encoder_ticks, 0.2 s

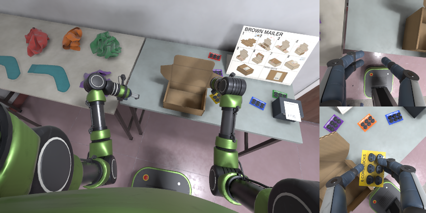R joints -3 6 112 9 -77 126, 584 -234 943, 26 -37 -89, -68 -73 10, 38, tips 0 -29 145, 12 19 144, -12 33 147. L joints 19 0 112 54 -105 80, 502 239 914, 34 -15 -93, -5 -99 14, 39, tips 0 29 145, 12 -28 147, -12 -27 146. Torso joints 656. Base. Camera 96 11 1642, 46 8 -89, 17 -99 0
2019,2112,3318,2155,1175,3478,38,0,-29,145,12,19,144,-12,33,147,2266,2043,3322,2661,857,2957,39,0,29,145,12,-28,147,-12,-27,146,656,0,0,2048

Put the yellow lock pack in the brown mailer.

1955,2133,3313,2198,1148,3430,23,0,-17,142,12,19,144,-12,17,144,2266,2043,3322,2662,857,2956,39,0,29,145,12,-27,147,-12,-27,146,656,0,0,2048
